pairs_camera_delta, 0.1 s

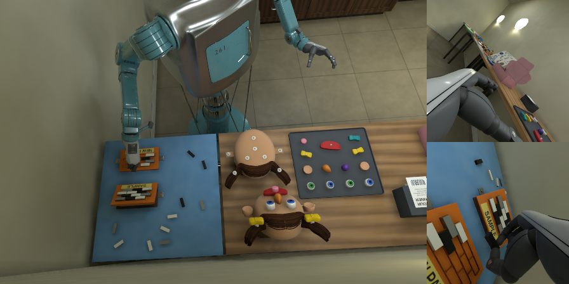R -348 91 1112, -40 45 80, 23 89 -39, 2, tips 18 34 106, 18 57 108, 6 45 63. L 506 -362 1240, 0 93 -38, -100 1 4, 96, tips 15 12 123, 21 -106 124, 4 -106 125. Base. Camera 1114, -6 -38 -92

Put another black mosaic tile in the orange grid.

R: position x=+4 y=-24 z=+37 rotation rx=+0.7 ry=+2.0 rz=+5.7 grip=-2 thumb thumb_x=+0 thumb_y=+3 thumb_z=-1 index index_x=+0 index_y=-3 index_z=-2 middle middle_x=+0 middle_y=+0 middle_z=+1 | L: position x=+0 y=+0 z=+0 | base forward=+0 left=+0 turn_left=+0.0
